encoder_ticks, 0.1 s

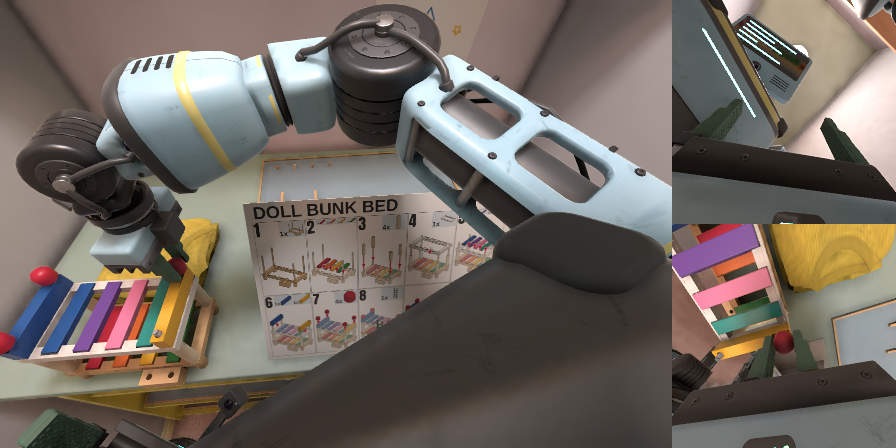R joints 124 -1 -104 77 -75 79 16, 483 70 179, 0 0 -100, 87 -50 0, 26. L joints 1 6 -28 126 164 -72 26, 225 92 306, 0 -20 98, 77 63 13, 110. Torso joints 441. Base. Head -30 50. Camera 161 -39 549, 56 -32 -76, -50 -87 0
3462,2035,867,2929,1190,2951,2226,26,2056,2115,1733,3480,3912,1233,2348,110,441,0,0,2048,1706,2616

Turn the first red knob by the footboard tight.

3479,2031,845,2928,1213,2933,2528,0,2056,2115,1733,3481,3912,1234,2349,110,441,0,0,2048,1706,2616
